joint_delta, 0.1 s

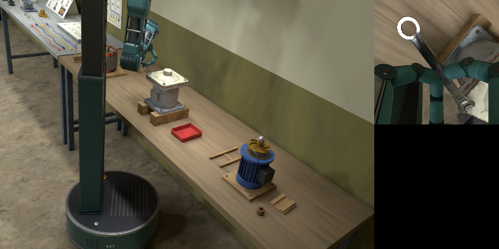R joints -71 -20 137 26 -89 126, 123 222 229, 14 4 -99, 61 -79 5, 4, tips 0 -6 135, 17 10 136, -5 3 136. Torso joints 833. Base. Camera 43 -1619 986, 16 85 -51, 98 -11 13

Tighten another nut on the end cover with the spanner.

R510504498460530567496t500508494i485491490m512493489 B500500500
